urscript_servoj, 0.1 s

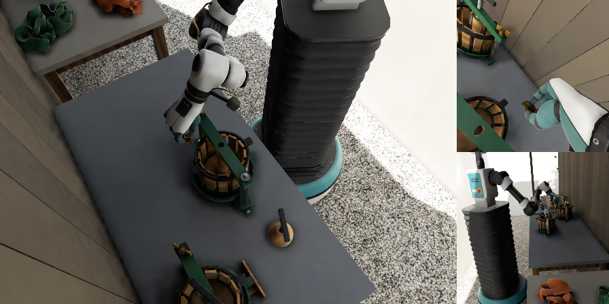R joints 5 40 115 10 -98 51, 413 -461 276, -8 -5 -100, 70 -72 -2, 7, tips 16 32 124, 15 63 125, 7 45 62, -10 43 56, -22 42 51. Torso joints 459. Base. Camera 925 -351 1104, -48 0 -87, 3 100 -1
servoj([0.0911, 0.6954, 2.0052, 0.1720, -1.7108, 0.8970])
rq_move(237)
set_thumb([0.016, 0.032, 0.124])
set_index([0.015, 0.063, 0.125])
set_middle([0.007, 0.045, 0.062])
set_ring([-0.010, 0.043, 0.056])
set_little([-0.022, 0.042, 0.051])
set_torso([0.459])
set_base([0.000, 0.000, 0.0000])

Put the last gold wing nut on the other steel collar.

servoj([0.0883, 0.7026, 2.0048, 0.1788, -1.7073, 0.9022])
rq_move(255)
set_thumb([0.017, 0.037, 0.123])
set_index([0.016, 0.057, 0.124])
set_middle([0.007, 0.045, 0.064])
set_ring([-0.011, 0.042, 0.056])
set_little([-0.021, 0.041, 0.052])
set_base([0.030, 0.048, -0.0029])
